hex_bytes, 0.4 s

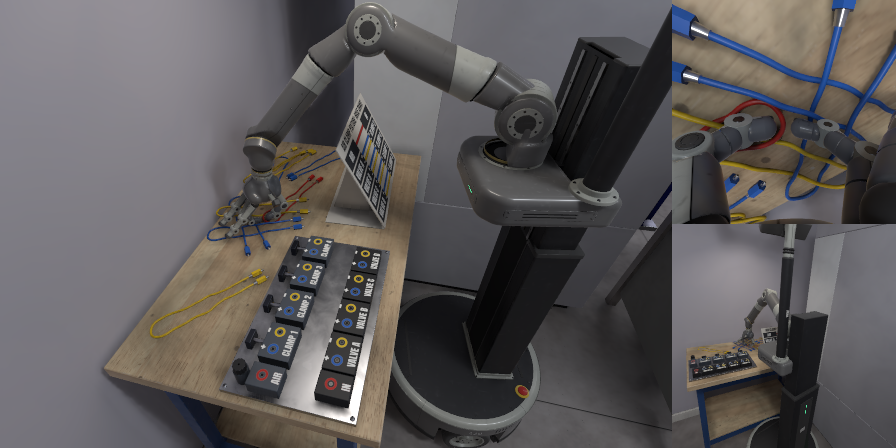R -252 740 884, -13 99 2, -85 -11 -52, 14, tips 0 -20 158, 30 122 159, 0 17 160, -30 122 159. Base. Camera 747, -1 65 76, 100 2 0

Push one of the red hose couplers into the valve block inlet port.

800800800800800800F898008468098007EC8138007BF7FA8007EC813800800800
